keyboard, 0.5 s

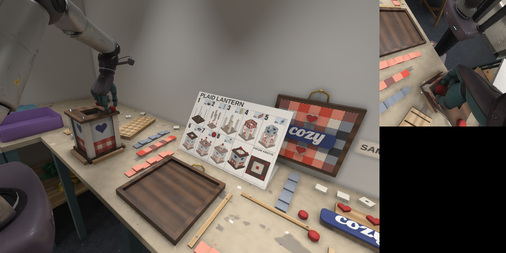R -322 252 728, 6 97 25, -23 26 -94, 18, tips 15 24 124, 15 69 125, 6 43 74, -10 40 66, -21 39 59. Base. Camera 466, 2 41 91, 100 -4 0

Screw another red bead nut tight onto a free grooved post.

> e9 x18 thumb 4 31 -12 index 6 -31 -13 middle 0 0 -3 ring 0 0 -3 little 1 0 -2
